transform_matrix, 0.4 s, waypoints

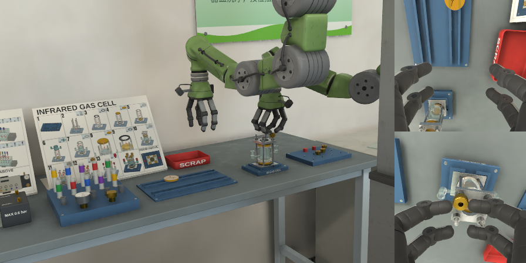R 481 11 132, 13 2 -99, -17 98 0, 17, tips 18 -16 131, 18 17 131, -18 16 130, -18 -16 130. L 561 232 180, 0 0 -100, 100 -1 0, 74, tips 19 45 146, 18 -45 147, -18 -45 146, -18 45 146. Base. Camera -702 881 467, 87 -44 -21, -46 -89 -5
right matrix: -0.976 -0.174 0.128 0.481 -0.173 0.985 0.021 0.011 -0.130 -0.002 -0.992 0.132; gripper: 0.017; thumb: 0.018 -0.016 0.131; index: 0.018 0.017 0.131; middle: -0.018 0.016 0.130; ring: -0.018 -0.016 0.130
left matrix: 0.006 1.000 0.005 0.561 1.000 -0.006 0.000 0.232 0.000 0.005 -1.000 0.180; gripper: 0.074; thumb: 0.019 0.045 0.146; index: 0.018 -0.045 0.147; middle: -0.018 -0.045 0.146; ring: -0.018 0.045 0.146
base: 0.000 0.000 0.000

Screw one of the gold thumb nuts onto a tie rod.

right matrix: -0.444 -0.894 0.060 0.473 -0.886 0.449 0.120 0.024 -0.135 0.000 -0.991 0.132; index: 0.018 0.017 0.130
left matrix: 0.006 1.000 0.004 0.561 1.000 -0.006 0.001 0.232 0.001 0.004 -1.000 0.179; ring: -0.018 0.046 0.146
